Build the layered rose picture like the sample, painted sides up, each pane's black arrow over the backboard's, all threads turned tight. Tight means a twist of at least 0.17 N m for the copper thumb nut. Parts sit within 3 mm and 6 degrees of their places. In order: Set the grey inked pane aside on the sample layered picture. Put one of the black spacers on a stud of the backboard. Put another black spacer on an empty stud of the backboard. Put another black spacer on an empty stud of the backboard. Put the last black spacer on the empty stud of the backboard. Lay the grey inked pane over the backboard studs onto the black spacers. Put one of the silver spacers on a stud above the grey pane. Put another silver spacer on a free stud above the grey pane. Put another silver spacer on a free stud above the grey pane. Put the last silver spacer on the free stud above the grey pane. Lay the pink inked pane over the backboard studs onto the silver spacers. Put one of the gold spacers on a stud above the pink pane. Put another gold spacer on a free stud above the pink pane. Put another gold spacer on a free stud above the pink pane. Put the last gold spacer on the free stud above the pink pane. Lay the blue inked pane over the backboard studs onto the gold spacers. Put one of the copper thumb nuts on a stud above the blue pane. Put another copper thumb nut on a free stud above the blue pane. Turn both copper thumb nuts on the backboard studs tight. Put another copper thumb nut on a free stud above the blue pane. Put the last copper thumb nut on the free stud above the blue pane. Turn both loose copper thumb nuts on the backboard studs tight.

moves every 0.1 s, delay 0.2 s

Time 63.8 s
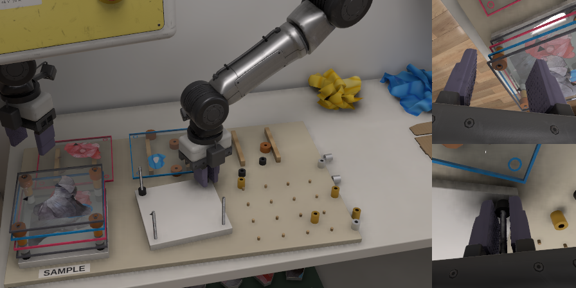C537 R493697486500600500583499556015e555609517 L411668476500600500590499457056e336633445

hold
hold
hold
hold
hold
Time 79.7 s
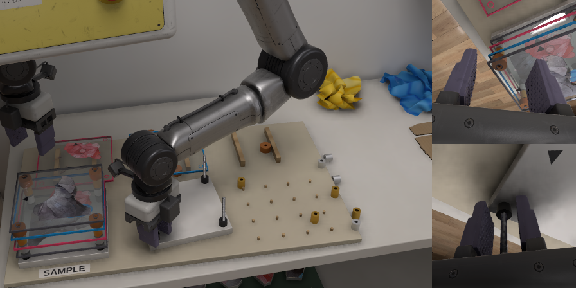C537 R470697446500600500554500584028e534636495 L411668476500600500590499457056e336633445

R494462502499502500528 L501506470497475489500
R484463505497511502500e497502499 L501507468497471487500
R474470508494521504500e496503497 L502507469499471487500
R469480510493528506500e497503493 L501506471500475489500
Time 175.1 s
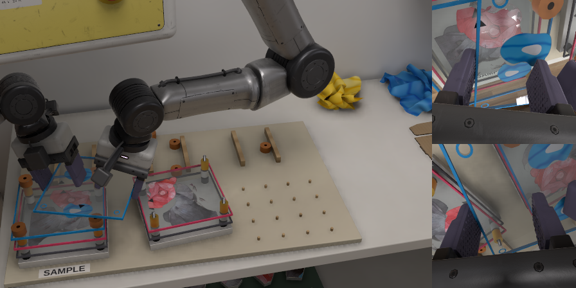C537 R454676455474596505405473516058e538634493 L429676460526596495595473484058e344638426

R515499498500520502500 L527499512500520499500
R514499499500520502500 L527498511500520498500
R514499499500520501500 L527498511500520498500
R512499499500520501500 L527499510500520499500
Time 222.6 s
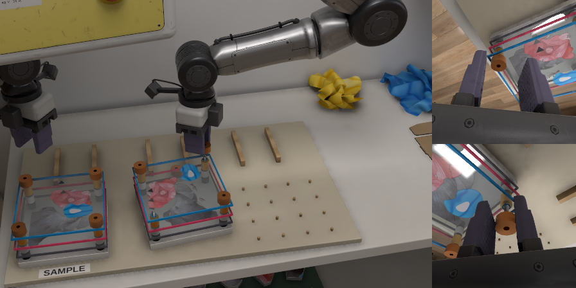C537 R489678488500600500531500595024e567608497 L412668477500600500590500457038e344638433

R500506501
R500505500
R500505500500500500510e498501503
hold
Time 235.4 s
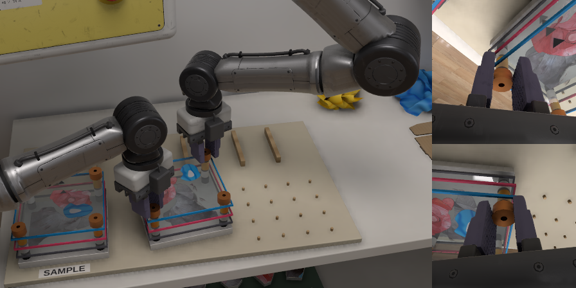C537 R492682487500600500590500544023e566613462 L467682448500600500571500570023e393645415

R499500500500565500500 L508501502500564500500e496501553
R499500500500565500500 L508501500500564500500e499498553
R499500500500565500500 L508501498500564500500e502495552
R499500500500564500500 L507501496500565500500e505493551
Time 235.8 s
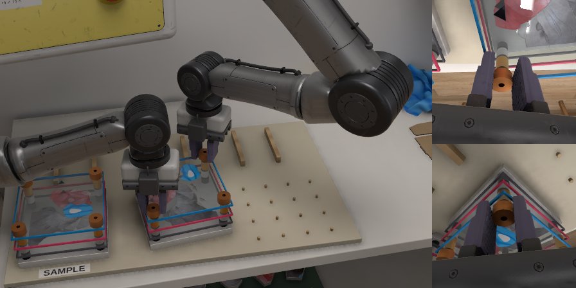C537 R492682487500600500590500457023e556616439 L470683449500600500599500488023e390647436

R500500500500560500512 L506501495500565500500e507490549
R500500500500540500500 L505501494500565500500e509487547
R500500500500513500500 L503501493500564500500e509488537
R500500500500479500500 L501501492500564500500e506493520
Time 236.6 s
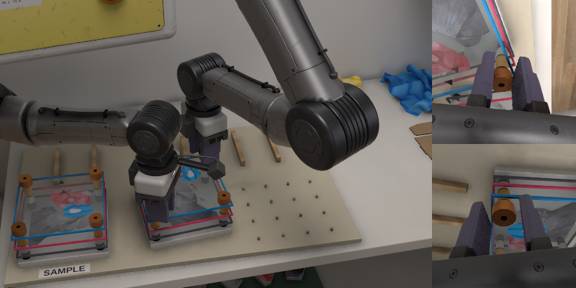C537 R492682487500600500560500420035e538619422 L473683445500600500466500406023e394641466

R501500500500437500500 L494501496500564500500e498497510
R500500501500438500500 L493501497500563500500e497496511
R500500500499438500500 L493501499500559500512e497495513
R500500500499438500500 L495501500500539500500e498496509
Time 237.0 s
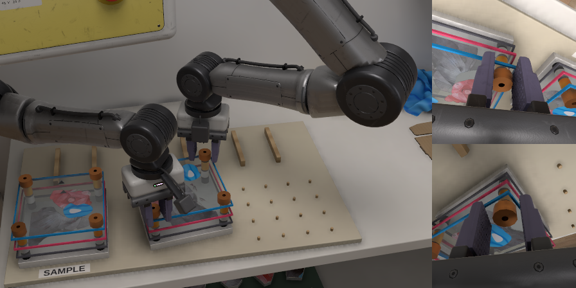C537 R492682487501600501600499498035e559616445 L471683443500600500405500468023e394640468

R500500500499438501500 L498501501500514500500
R500500500500438501500 L501500506500481500500
R500500500500437500500 L502499513500454500500
R500500500500437500500 L501499510500440500500
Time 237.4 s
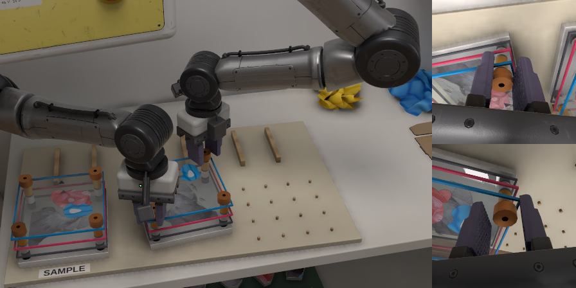C537 R492682487500600500566500576035e568612467 L469683443500600500401500510029e393639471

R500500500500436500500 L500500504500436500500
R500500500500436500500 L500500500500436500500
R500500499500437500500 L500500500500436500500
R499500500500437500500 L500500500500437500500
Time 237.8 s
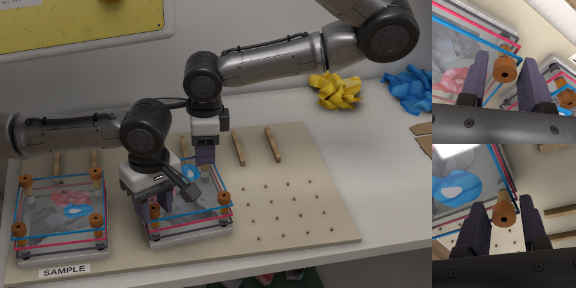C537 R492682487500600501482499598035e569609483 L470682446500600500425500433035e389644457

R500500500500437500500 L500500499500437500500
R500500500500436500500 L500500499500437500500
R500500500500436500500 L500500500501436501500
R499500500500437500500 L501500500501436501500
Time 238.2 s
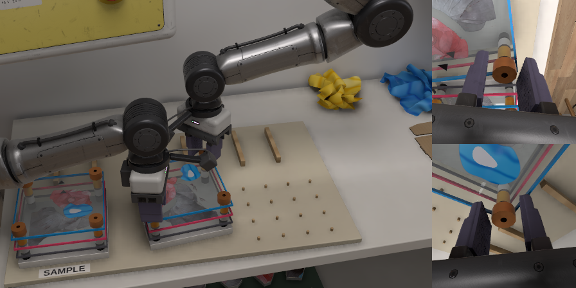C537 R492682487500600500412500548035e568607494 L470682446500600499505499400035e389647435

R500500500500437500500 L501500500500437500500e516491454
R500500500500437500500 L500500500500437500500
R500500501500439500479 L500500501501437500500
R500500500500459500500 L501499500501437500500e523482459
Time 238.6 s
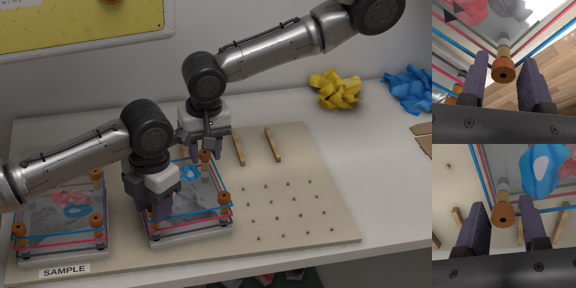C537 R492682487500600500413500451035e566605505 L470683446500600499588500452035e397643410

R501500500500485500500 L501499500500437500500
R500500500500519500500 L500499500500437500500e526478466
R500500500500546500500 L500500499500437500500
R499500499500560500500 L500500500501437500500e529474471
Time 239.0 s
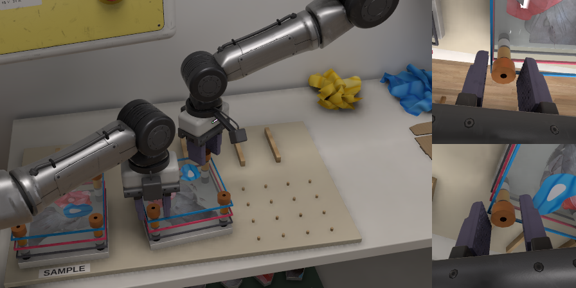C537 R492682487500600500434500425032e565605508 L470683446500600499596500528035e404637397

R499500499500563500500 L500500500500436500500
R499500499500563500500 L500499500500437501500e524478482
R499500499500562500500 L500499499500439501500e511490493
R499500499499561500500 L500500501501440501500e504497498
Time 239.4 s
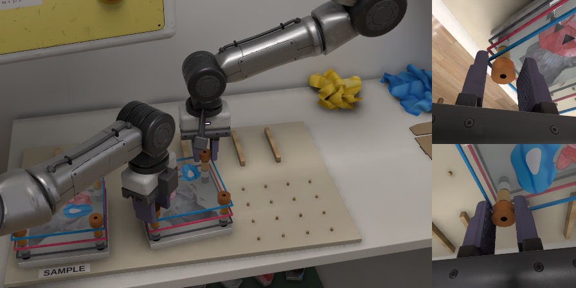C537 R492682487500600500400500498024e567606501 L470683446501600499538500592035e416627385

R499500499499560500500 L500500500501440500500e501499499
R499500499500544500500 L500500499500456500500e498501500
R499500499500521500500 L499500500500479500500
hold
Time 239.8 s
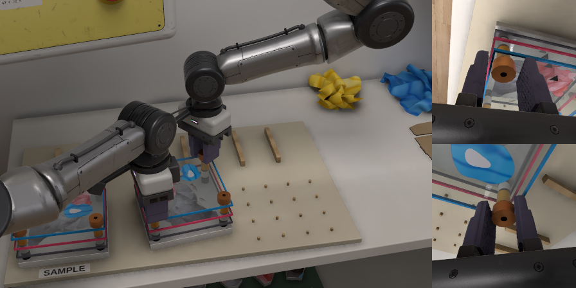C537 R492682487500600500432500573024e569607493 L470682446500600500457500590035e420623383

hold
R499500499500524500500 L500500499500501500479
R499500499500549500500 L500500499500505500500
R499500499500563500500 L500500499500525500500e486513509
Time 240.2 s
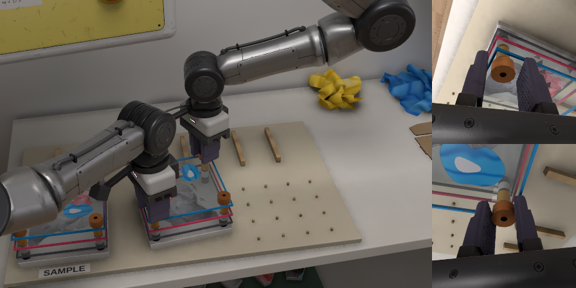C537 R492682487500600500441500580024e569608491 L470682446500600500449500586035e419624383

R499500499500564501500e500506465 L500500500500548500500
R499500500500564501500 L499500501500561500500
R499500500500564500500 L500500500500564500500e470526530
R499500500500564500500 L500500501500564500500
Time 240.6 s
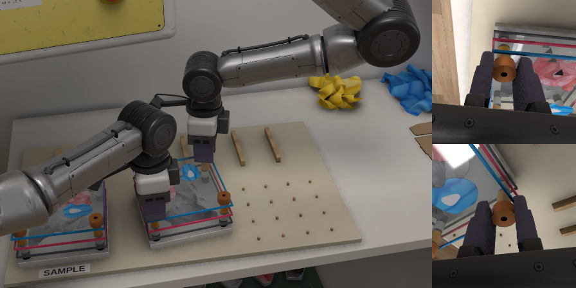C537 R492683487500600500533500594024e569610476 L470682446500600500502500600024e411631389

R499500500500564500500 L500500501500564500500e472523537
R499500500500563501500 L500500501500564500500
R499500500500563501500 L500500501500564500500e476519543
R499500500500564500500 L500500501500564500500
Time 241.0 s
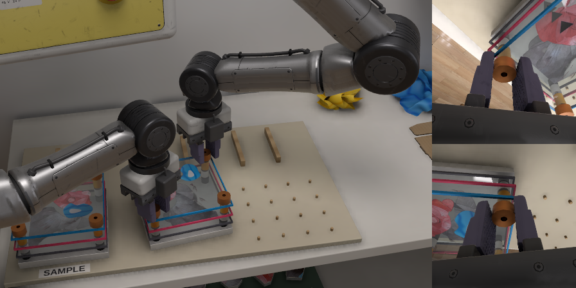C537 R492683487500600500590500543024e567613463 L470682446500600500572500570024e403638399

R499500500500564500500 L500500501500564500500e480513548
R499500500500564500500 L500500501500564500500
R499500500500564500500 L500500501500564500500
R500500500500564500500 L500500501500564500500e489504553
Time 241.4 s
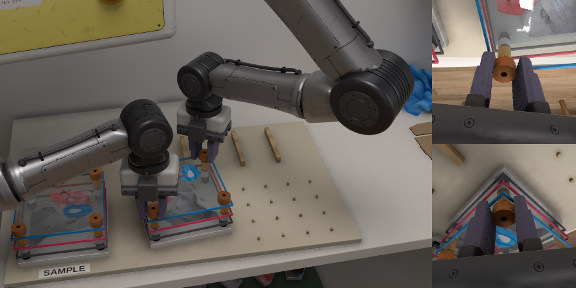C537 R492683487500600500590500457024e556616440 L470682446500600500599500487024e394645417

R500500500500560500510 L501500501500564500500
R500500500500539500500 L501500501500564500500
R500500500500512500500 L501500501500564499500
R500500500500477500500e527498516 L501500501500564499500e500491555
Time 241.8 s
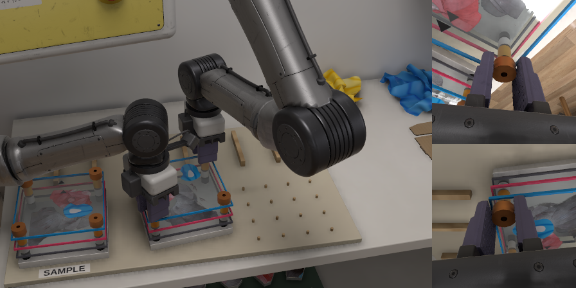C537 R492683487500600500526500404024e534619418 L470682446500600500552500415024e389647437

R499500501501451500500 L501500501500565499500
R501500501501438500500e562494551 L501500500500565500500
R500500500500436500500 L501500500501564500500
R501499500499437500500 L501500500500563500500e512482542
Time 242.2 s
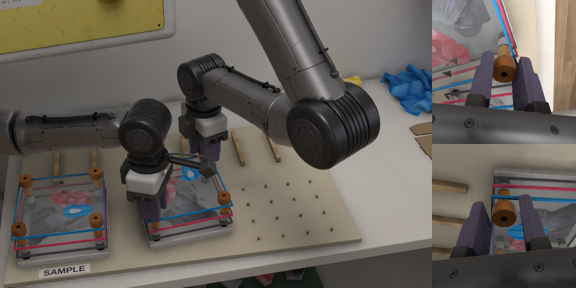C537 R492683487500600501560500420034e539618422 L470683446500600499466500406024e389643459

R499499500499438500500 L500501500500562500500e508487525
R500500500500439500500 L500501500500561500500e504495510
R500501499500439500500 L500501500500559500510e501499502
R500500499499439500500 L500501500500542500500e500501499
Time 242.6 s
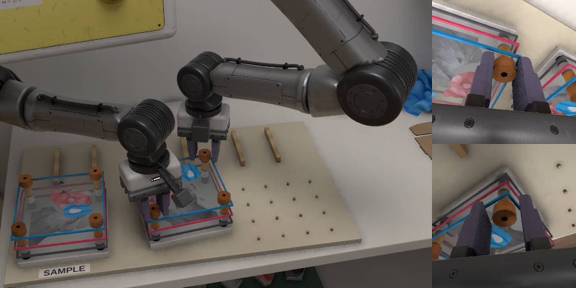C537 R492682487501600500600499496034e559615445 L470683446500600500406500466024e393637475

R499500500499438500500 L500501500500517500500
R499500501499437500500 L500500500500484499500
R500500500500437500500 L501499499500456499500
R500500499500437501500 L500499499500440500500
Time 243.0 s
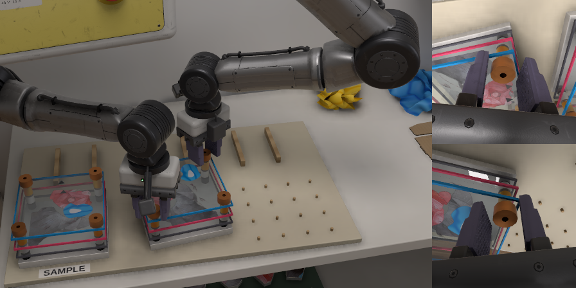C537 R492683487501600500567499574034e567612467 L470683446499600500401499511034e393637475

R500500499499437500500 L500500499500436500500
R500499501499436500500 L501500500500436500500
R499500501500436500500 L500500500500436500500
R500500499500437500500 L500500500500437500500
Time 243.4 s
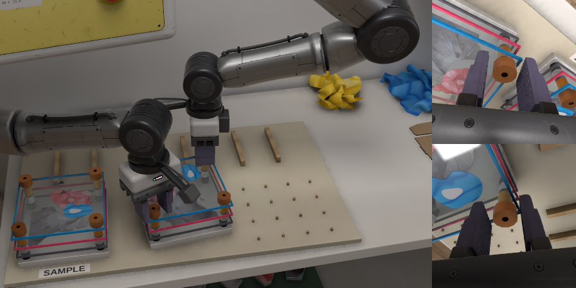C537 R492683487500600500484500599034e569609483 L470683446500600500424500435034e389644459

R500500499500437500500 L500500500500437500500
R500500500500436500500 L500500500500437500500
R500500501500436500500 L501500500500436500500
R500500500500437500500 L501500500501437501500
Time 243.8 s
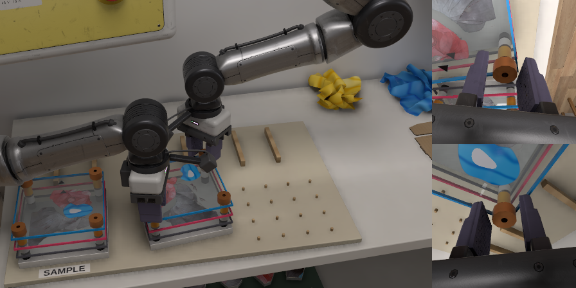C537 R492683487500600500413500549034e568608494 L470683446500600499504499400034e389647438

R500500500500437500500 L500500500501437501500
R500500500500436500500 L500500500500437500500e516489455
R500500500500438500480 L500500500500436500500
R500500500500457500500 L500500501501437500500
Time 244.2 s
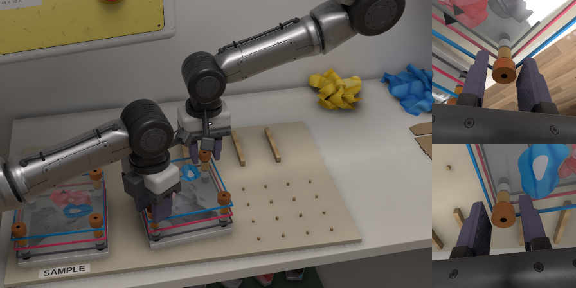C537 R492683487500600500407500463034e566606502 L470683446500600500580500440034e394645416

L501499499501437500500e524481461
R500500500499516500500 L501499499500437500500
R499500500499544500500 L500499500500436500500e527477467
R499500500500560500500 L500500500500437500500
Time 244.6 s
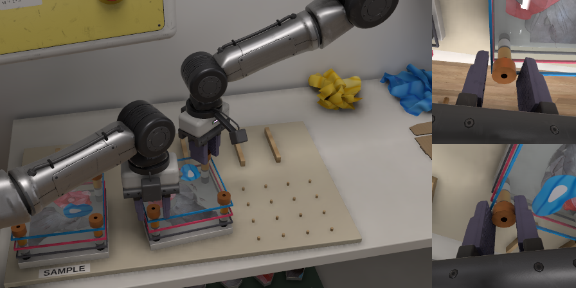C537 R492683487500600500430500429024e565605507 L470683446500600500593500536034e405636396

R499500500500564500500 L500500501501437500500
R499500500500563500500 L501500500501438500500e529474478
R499500500500562500500 L500499500500438501500e519483487
R499500500500561500500 L499500501500439501500e508493495
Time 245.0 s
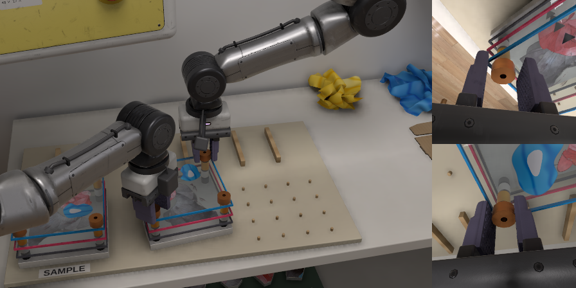C537 R492683487500600500400500496024e567606502 L470683446500600500541500591034e415628386

R499500500500560500500 L500500501500440500480e501499500
R499500500500561500500 L500500499500455500500e498501500
R500500500500563500500 L500500500500477500500
R500500500500564500500 L500500500500509500500e491509506
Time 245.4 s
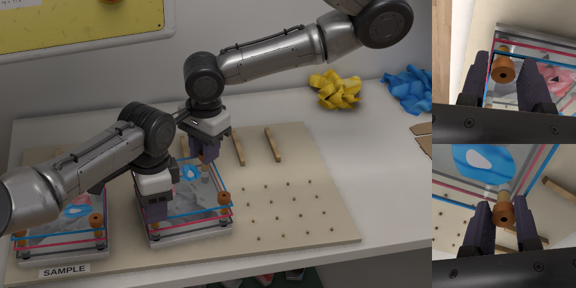C537 R492683487500600500431500573024e568608493 L470683446500600500459500591034e420623383

R500500500500563500500 L501500500500539500500
R500500500500564500500 L500500501501558500500e470527523
R500500500500564500500 L500500501501564500500
R500500500500564500500e495507457 L500500501500565500500e469527532
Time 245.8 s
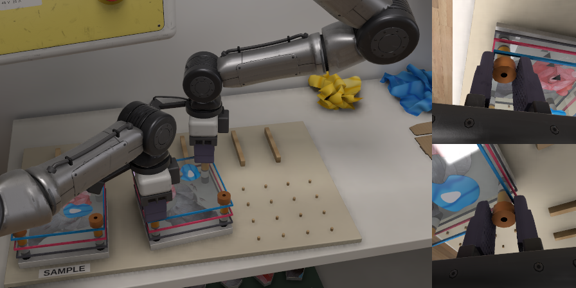C537 R492683487500600500514500599024e569609482 L470683446500600500481500598024e416627385

R500500499500563500500 L500500501500565500500
R500500499500548500500 L499500501500549500500
R500500499500524500500 L499500501500525500500e488509516
hold
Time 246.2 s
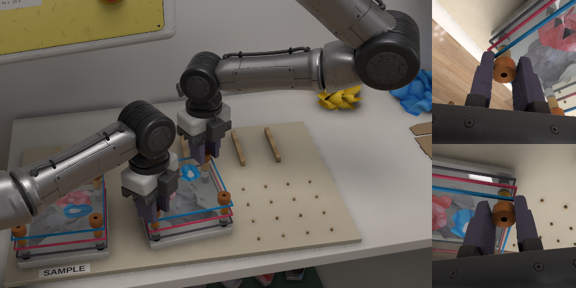C537 R492683487500600500585500552024e567612466 L470683446500600500564500577024e404637397

L500500501
hold
R499500499500515500500 L500500501500516500500
R499500500500539500500 L500500501500540500500
R499500500500557500500 L500500501500558500500e480515540
